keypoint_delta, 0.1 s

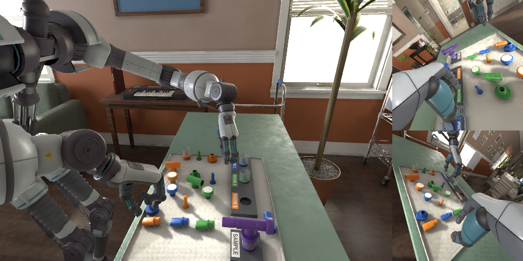R -145 444 469, 1 100 1, 89 -1 46, 12, tips 21 35 153, 23 81 155, 9 54 93. L 105 483 785, 1 100 -1, -17 1 99, 49, tips 21 -23 153, 30 -93 155, 6 -93 154. Base. Camera 592, -1 43 90, 100 3 0

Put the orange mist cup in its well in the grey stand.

R500500500496499498504499502i500500500m500500499 L459500537492500504508500498t500500500i500500500m500500500 B500500500
